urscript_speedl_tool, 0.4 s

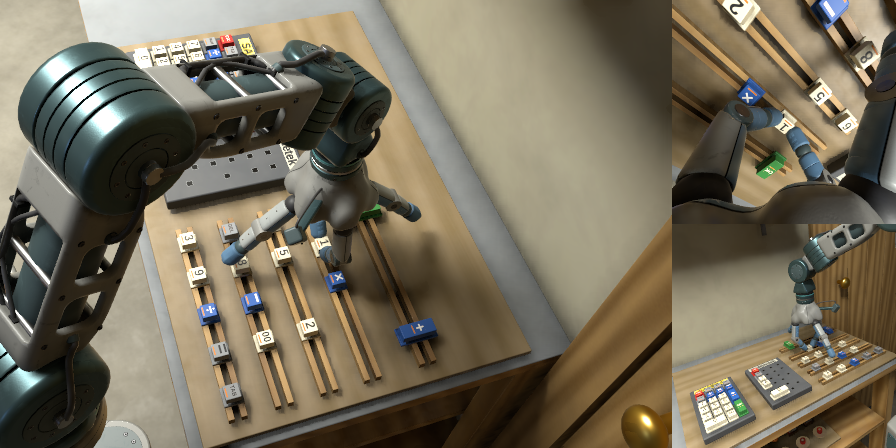R 66 822 551, 0 100 0, -33 0 94, 15, tips 0 -16 157, 123 0 139, 0 18 157, -123 0 139. Camera 865, 8 82 57, 100 -10 0

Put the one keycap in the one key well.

speedl(in_tool([0.036, 0.065, -0.075, 0.00, 0.00, 0.00]), a=5)
rq_move(254)
set_thumb([0.000, 0.003, 0.000])
set_index([-0.023, 0.000, 0.018])
set_middle([0.000, -0.004, -0.001])
set_ring([0.023, 0.000, 0.018])
